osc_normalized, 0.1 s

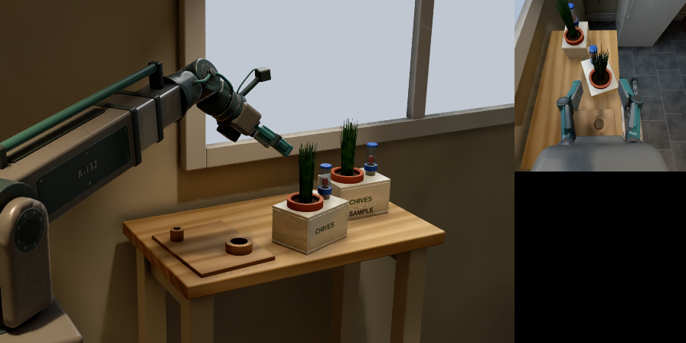R 693 348 227, 78 2 -63, 4 -100 1, 60. Camera -118 -1067 723, 45 83 -32, 88 -47 2

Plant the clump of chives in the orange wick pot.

done
